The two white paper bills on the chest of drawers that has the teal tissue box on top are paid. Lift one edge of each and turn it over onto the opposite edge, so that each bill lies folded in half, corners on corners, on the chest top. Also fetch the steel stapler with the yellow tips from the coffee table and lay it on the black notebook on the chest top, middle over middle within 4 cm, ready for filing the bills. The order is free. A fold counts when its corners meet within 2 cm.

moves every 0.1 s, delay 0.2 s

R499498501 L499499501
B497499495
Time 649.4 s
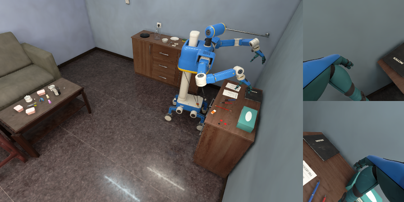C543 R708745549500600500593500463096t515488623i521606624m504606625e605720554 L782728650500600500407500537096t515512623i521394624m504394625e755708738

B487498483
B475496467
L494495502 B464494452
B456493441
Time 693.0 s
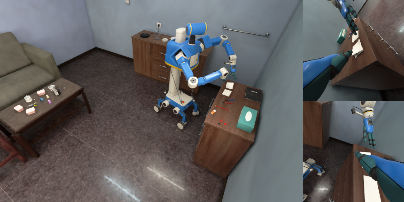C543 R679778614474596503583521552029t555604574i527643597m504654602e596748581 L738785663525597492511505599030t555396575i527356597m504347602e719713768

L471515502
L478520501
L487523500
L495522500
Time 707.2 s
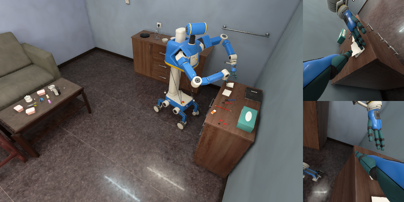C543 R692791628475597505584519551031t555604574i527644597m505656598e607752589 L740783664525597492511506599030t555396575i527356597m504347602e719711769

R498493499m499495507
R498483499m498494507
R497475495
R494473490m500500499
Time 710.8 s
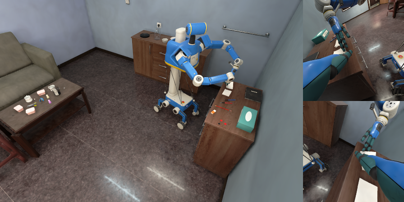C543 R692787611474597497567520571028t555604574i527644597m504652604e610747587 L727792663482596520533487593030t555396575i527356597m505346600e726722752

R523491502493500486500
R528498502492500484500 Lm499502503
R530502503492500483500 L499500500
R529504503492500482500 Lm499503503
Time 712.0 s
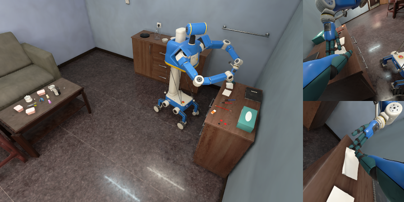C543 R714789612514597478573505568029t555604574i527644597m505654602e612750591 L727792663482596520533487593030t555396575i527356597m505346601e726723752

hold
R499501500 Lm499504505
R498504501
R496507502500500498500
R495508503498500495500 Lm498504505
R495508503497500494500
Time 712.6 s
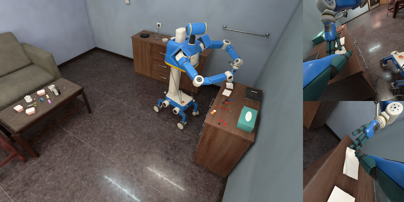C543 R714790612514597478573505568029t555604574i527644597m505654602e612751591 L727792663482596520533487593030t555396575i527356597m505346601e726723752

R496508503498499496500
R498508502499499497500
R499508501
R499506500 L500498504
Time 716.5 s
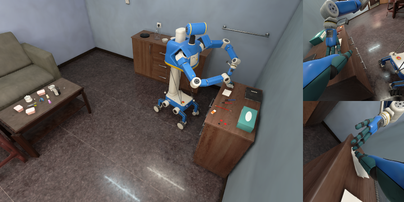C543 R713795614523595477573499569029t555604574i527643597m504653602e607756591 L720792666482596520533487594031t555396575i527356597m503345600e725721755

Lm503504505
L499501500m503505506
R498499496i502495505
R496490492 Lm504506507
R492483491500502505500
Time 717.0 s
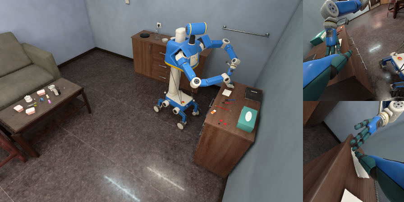C543 R713795614523595477572499569029t555604574i527643597m504653602e606757591 L720792666482597519532488594031t555396575i527356597m503344599e725721756

R487480495504504510500i500499501 Lm502506507
R484481501507505514500i498503496 Lm500507508
R481483504509506516500i498504495
R481485504510507517500i499504496
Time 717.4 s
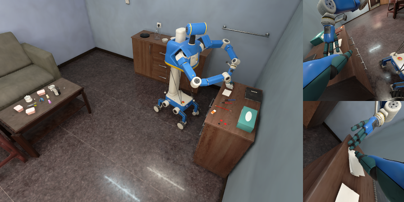C543 R710791611516596478574503567027t555604574i529639602m504653602e607753589 L720792665482596519533488594031t555396575i527356597m507345600e725721756

R481485504510507517500 Lm499507507
R483485504510506516500 Lm498507508
R483486504509506516500
R486487503508505514500 Lm498507508
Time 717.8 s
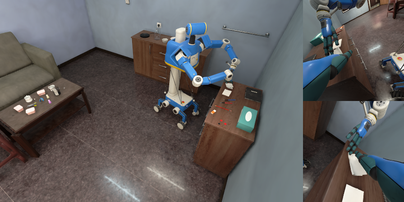C543 R702785613492599490578512561029t555604574i527644597m504653602e609748588 L720792665482597519533488594030t555396575i527356597m506346601e725721756

R489489502506504511500 Lm498507507
R493493501504503507500 Lm497508507
hold
hold
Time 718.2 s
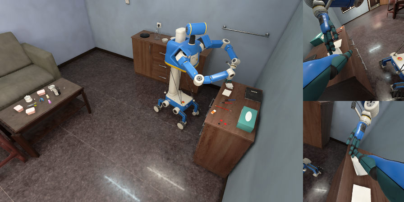C543 R696780615473596502579521558029t555604574i527644597m504653602e612745588 L720792665482597518533488594030t555396575i527356597m506346601e725721756

Lm497507508
hold
hold
R499499500
R498502502
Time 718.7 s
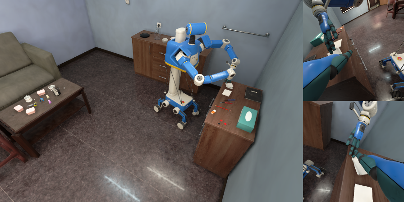C543 R695779615470595504579522557029t555604574i527644597m504653602e612745588 L720792665482597518533489594030t555396575i527356597m505347602e725721756

R496508505e496503499 Lm497507507
R493513508
R492515509
R490514509
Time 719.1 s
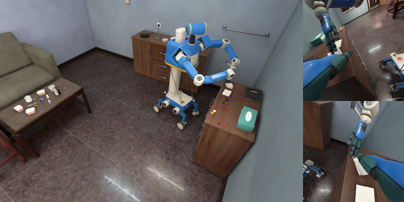C543 R694781617470595504579522557029t555604574i527644597m504653602e612745588 L720792665482597518533489594030t555396575i527356597m505347602e725721756

R488512508
R488511506
R491512503
R496504501
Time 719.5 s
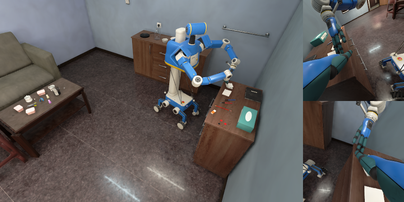C543 R690787620470595504579522557029t555604574i527644597m504653602e608749588 L719792665482597518533489594030t555396575i527356597m505347602e725721756

R498490500
R499482496m500499502 Lm497506507
R497481487
R495493482
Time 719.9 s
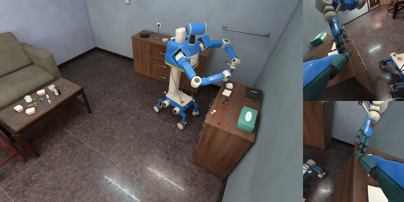C543 R689787620471596504579522557029t555604574i527644597m504653601e606751587 L719792665482597518533489594030t555396575i527356597m504347602e725721756

R495508484
R497517490
R498517496
R499506499 Lm497506506
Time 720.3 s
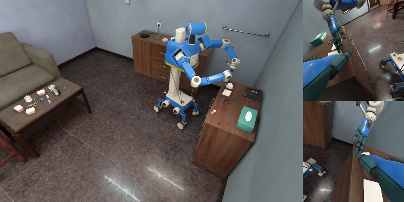C543 R687786615470595504579522557029t555604574i527644597m504653602e605749585 L719792665482597518533489594030t555396575i527356597m504347603e725721756

R499491500
R498483495500500501500
R496481486 Lm497506506
R495492481
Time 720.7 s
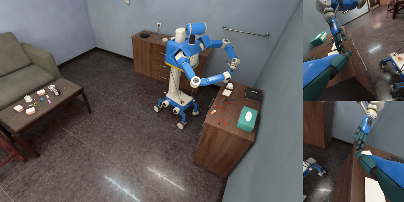C543 R687787614471596504579522557029t555604574i527644597m504653602e604750586 L719792665482597518533489594030t555396575i527356597m504347602e725721756

R495508484 Lm497507506
R496517491
R497518496
R499512499 L500498502m497506506
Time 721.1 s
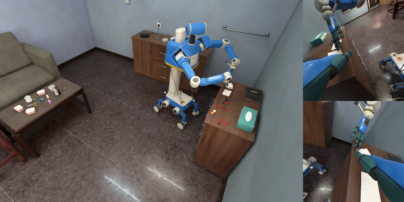C543 R686786608470595505579522557029t555604574i527644597m504653602e602748584 L719792665482597518533489594030t555396575i527356597m504347602e725721756

L500490502
R499499501 L503483502502499498500
R499490501 L507479501499498495500m500503503e499485505
R497480500m498497504 L511482500496496492500m502496497e498483508
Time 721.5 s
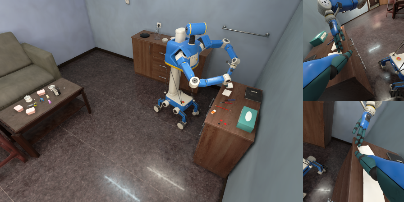C543 R685790607472596505580520557030t555604574i527644597m506656599e601750584 L719790666482596520533487593027t555396575i527356597m502352606e725720756

R494472500m499498502 L515488501493495489500m503494495
R488472500m500499500 L517494501491494487500
R483477500m501501499 L519497500491494486500m501498498
R481484500 L519498499491494486500
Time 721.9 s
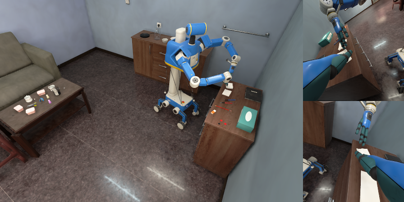C543 R684782607470595504579522557029t555604574i527644597m504652603e601748583 L725784666493599512526490596029t555396575i527356597m504347603e724714760

R483489500 L519498499491494486500
R489492500 L518498499491494487500
L516498499491495488500
L514499499493496490500
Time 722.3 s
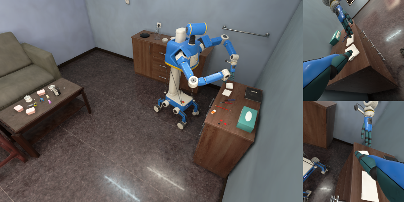C543 R678776607470595504579522557029t555604574i527644597m505654602e596746580 L734784665512599500517498599030t555396575i527356597m504346602e721711765

L510499499495497493500
L505499499497498496500
L501498500499499498500
hold
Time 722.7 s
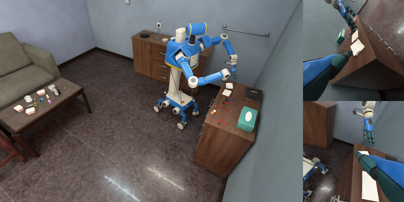C543 R677776607470595504579522557029t555604574i527644597m505654602e596746580 L740784664524597492512505599030t555396575i527356597m504346602e719710768

hold
hold
R493491497499504497500 L493492498500496501500
R487482494499509494500 L486485497500493504500
R480474490498513492500 L479477496500490506500
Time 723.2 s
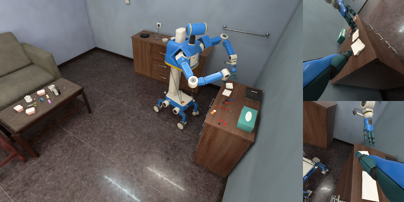C543 R677776607470595504579522557029t555604574i527644597m505654602e596746580 L740784664525597492511505599030t555396575i527356597m504346602e719710768

R477471489498516491500 L475473495501488506500
R476469488497517491500e462490491 L472472494501486507500
R477469489497517490500 L473472494501485508500
R477468489497517490500 L474472494500486508500
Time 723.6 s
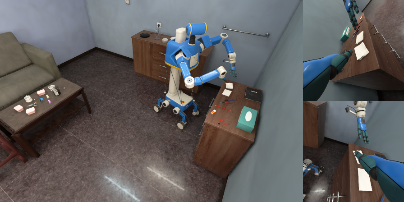C543 R672767604480598506589515542029t555604574i527644597m505654602e584745577 L734777663519598495498505600030t555396575i527356597m504346602e719707769

R477469489498516491500 L474474495500487507500
R477468489498517491500 L476475495500488506500
R477469489498517491500 L479479496501489506500
R477469490497517490500 L483483497501491505500
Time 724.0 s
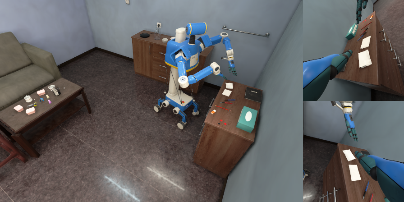C543 R663755599495600505598503520029t555604574i527644597m505654602e569741574 L723766661509600498478504597030t555396575i527356597m504346602e719705767

R477469489497517490500 L486485498500493504500
R477469490497516491500 L490488499500495503500
R477469490497516491500 L492491499500496502500
R479471491497515491500
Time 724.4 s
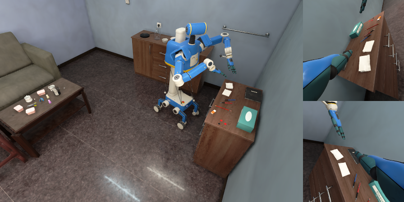C543 R655743594510599501599490496029t555604574i527644597m505654602e556736574 L716759659502600500465501594030t555396575i527356597m504346602e721704765

R481474491498514492500
R484478493498512494500
R487481495498510495500
R490486496499508496500
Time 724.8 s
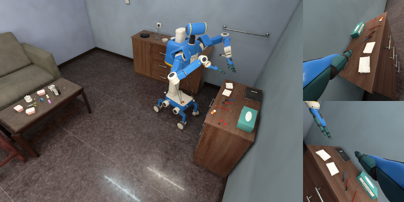C543 R647732590522597494594477476029t555604574i527644597m505654602e545732576 L714757659501600500462500592030t555396575i527356597m504346602e721704764

R493490498499505497500
R496495499
hold
hold
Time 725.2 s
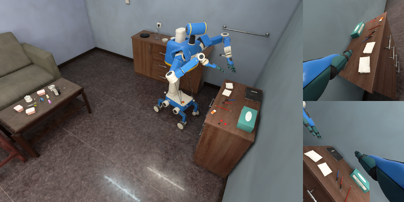C543 R643726588527596490589471465029t555604574i527644597m505654602e541729577 L714757659501600500462500592030t555396575i527356597m504346602e721704764

hold
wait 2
R500498501500501500500 L499498501
hold
hold
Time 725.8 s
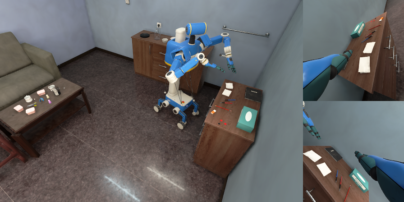C543 R643725588527596489589471465029t555604574i527644597m505654602e540729577 L714757659501600500462500592030t555396575i527356597m504346602e721704763

R499499501
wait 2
Lt503501501i500502502
Lt519518511i498510510m500506505
Lt521547529i497519517m500521516
Lt500575544i496527520m500533519
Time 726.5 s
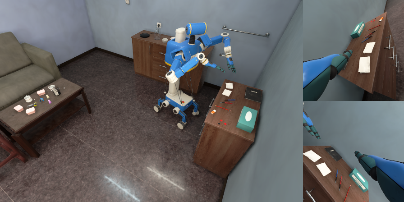C543 R643725588527596489589471464029t555604574i527644597m505654602e541729577 L714757659501600500462500592030t556397575i527357598m504346602e721704764

Lt457589538i496526516m500536515
Lt446570521m500523508
Li499510504m500513503
Lt478519497m500506501
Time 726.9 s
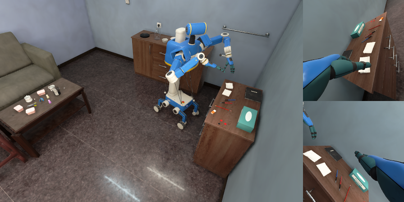C543 R643725588527596489589471464029t555604574i527644597m505654602e541729577 L714757659501600500462500592072t562470620i522385620m504380622e721704764

Li500502501
Lt493504499 B500499499
B501496495
B504491489
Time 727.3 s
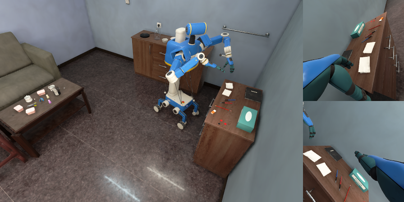C543 R643725588527596489589471464029t555604574i527644597m505654602e541729577 L714757659501600500462500592096t518511624i521394624m504393625e721704764

B506484482
B507478475
B509472468
B511467461
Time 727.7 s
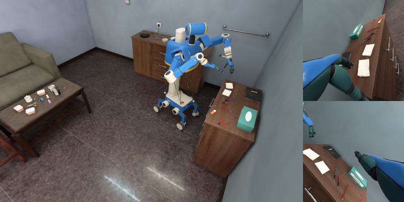C543 R639725584527596488588471462029t555604574i527644597m505654602e535729575 L711757652500600499465501594096t515512623i521394624m504394625e721704756

L497498499500500500500 B513462455
B514458449
B515453444
B516448438
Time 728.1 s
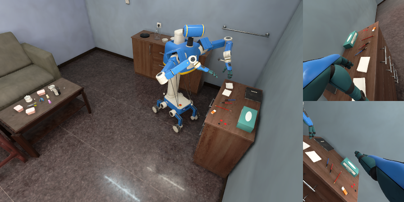C543 R617725566525596485583471452029t555604574i527644597m505654602e513729570 L697757626500600500476500597096t515512623i521394624m504394625e720704727

B517444433
B518441430
B519436425
B520434422
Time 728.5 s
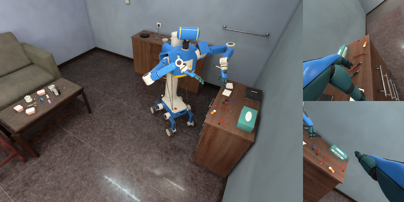C543 R580725544522596481572471437029t555604574i527644597m505654602e479729567 L670757588500600500494500600096t515512623i521394624m504394625e710704684

B520434422
B520432420
B520430417
B520429416
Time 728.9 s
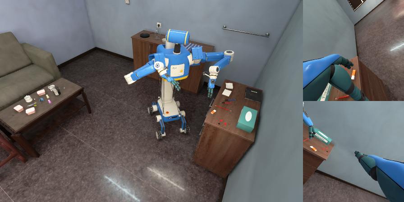C543 R528726526517596476556471422029t555604574i527644597m505654602e435729572 L625757548500600500517500599096t515512623i521394624m504394625e688704633

B520430418
B520431419
B520433420
B520434422
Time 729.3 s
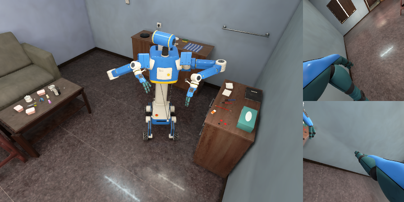C543 R468725521511596473535471411029t555604574i527644597m505654602e390729589 L568757518500600500541500591096t515512623i521394624m504394625e650704585

B519435423
L501498502 B518438426
B518442431
B517444434
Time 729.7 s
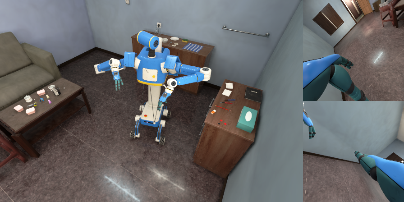C543 R413725531504596471512471405029t555604574i527644597m505654602e353729615 L509757504500600500562500579096t515512623i521394624m504394625e604704549

B516449440
B514455446
B514459450
B512464456
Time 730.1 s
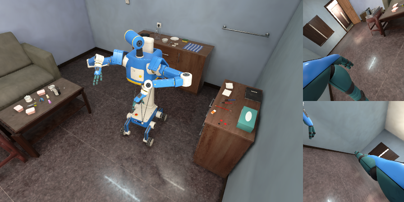C543 R368726549498596471493471405029t555604574i527644597m505654602e327729643 L458757504500600500576500565096t515512623i521394624m504394625e561704529

B510469463
B509474470
B507480477
B505487484
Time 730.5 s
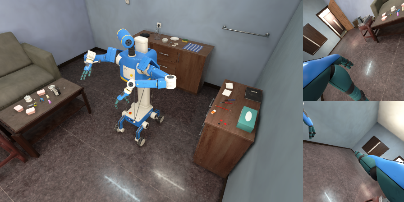C543 R341726566494596471480471406029t555604574i527644597m505654602e314729664 L424757509500600500584500554096t515512623i521394624m504394625e529704520

B503492490
B502498495
B504501495
B510503489
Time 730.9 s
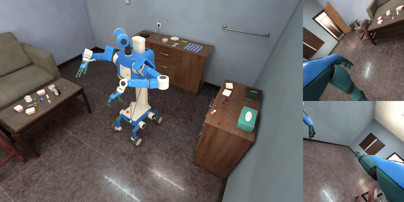C543 R331726574493596471475471408029t555604574i527644597m505654602e309729673 L410757512500600500587500549096t515512623i521394624m504394625e517703518

B516504482
B523505475
B529505467
B535506461
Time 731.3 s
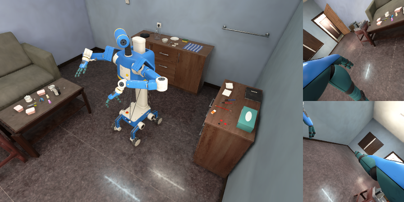C543 R329725573491596472473470409029t555604574i527644597m505654602e308729674 L406757509500600500589501546096t515512623i521394624m504394625e511704511

B540507455
B544509450
B549509445
B554509438
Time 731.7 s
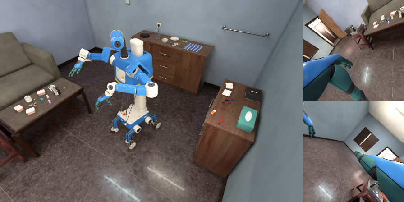C543 R315725574488596473462470412029t555604574i527644597m505654602e307729676 L384757501500600500593500536096t515512623i521394624m504394625e488704491

B557509435
B561510430
B565511427
B567511425
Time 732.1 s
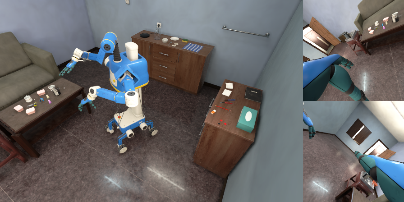C543 R294725577483596476447471421029t555604574i527644597m505654602e305729680 L349757494500600500598500518096t515512623i521394624m504394625e450704465

B569511422
B570511420
B571511419
B573511418
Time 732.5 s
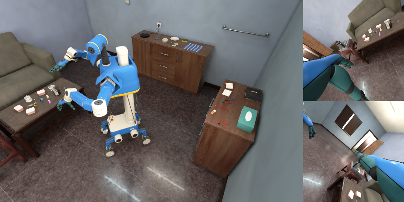C543 R270725587478596480430471435029t555604574i527644597m505654602e303729685 L304757493500600500600500495096t515512623i521394624m504394625e395704442

B573511418
B572511420
B570510421
B569510422
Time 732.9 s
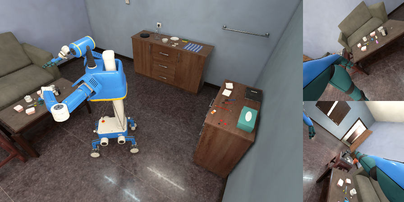C543 R246725604474596486416471454029t555604574i527644597m505654602e303729691 L256757505500600500596500471096t515512623i521394624m504394625e332704433

B567510424
B563510428
B560510432
B557510435
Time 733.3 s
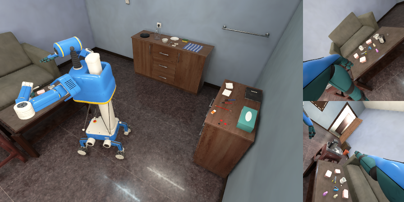C543 R228725626472596493408471475029t555604574i527644597m505654602e304729696 L214757526500600500586500449096t515512623i521394624m504394625e271704439

B553509439
B549509444
B544508450
B539507456
